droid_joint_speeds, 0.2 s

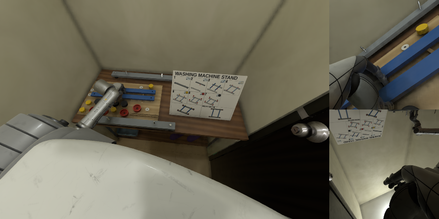R joints -58 13 -19 94 -10 101 -120, 79 -291 192, 44 -35 82, 51 85 9, 104, tips 9 -10 133, 25 112 135, 7 113 135, -11 113 131. L joints -7 36 -1 105 19 -62 28, 502 523 34, 1 1 -100, -96 -29 -1, 31, tips 15 -27 134, 25 -74 135, 7 -75 135, -12 -74 132. Torso joints 855. Base. Camera 113 27 719, 49 20 -85, 38 -93 0

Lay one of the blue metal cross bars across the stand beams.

[0.00, 0.00, 0.00, 0.00, 0.00, 0.00, 0.00, 0.00, 0.000, 0.000, 0.000, 0.000, 0.000, 0.000, 0.000, 0.000, 0.000, 0.000, 0.000, 0.000, 0.00, 0.00, 0.00, 0.00, 0.00, 0.00, 0.00, 0.85, 0.011, -0.077, -0.047, -0.004, 0.050, -0.018, 0.000, 0.026, -0.010, 0.000, 0.013, -0.005, 0.000, 0.000, 0.000, 0.00]
